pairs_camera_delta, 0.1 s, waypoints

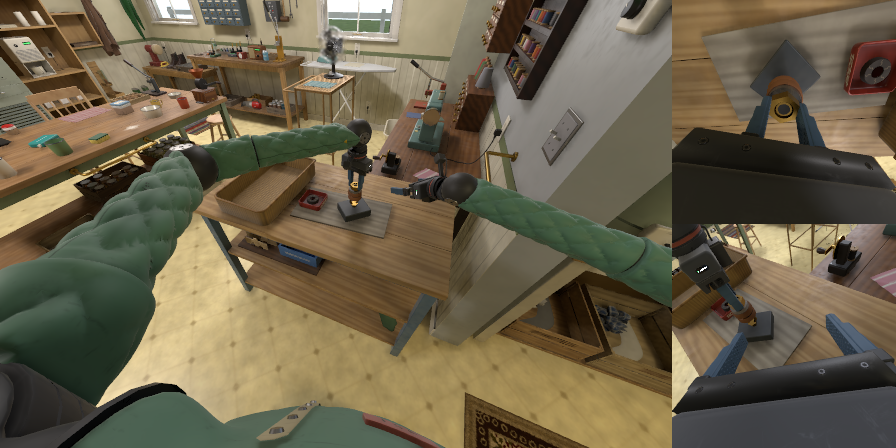R 254 -134 788, -37 -20 91, 90 -31 30, 110. L 78 -157 893, 2 70 72, -76 -46 46, 35. Base. Camera 1487, 0 -70 -71

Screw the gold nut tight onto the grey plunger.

R: position x=+0 y=+0 z=-1 rotation rx=-0.1 ry=-0.2 rz=+0.0 grip=-1 | L: position x=+0 y=-1 z=+0 rotation rx=+0.0 ry=-0.1 rz=-0.1 grip=+16 | base forward=+0 left=+0 turn_left=+0.0
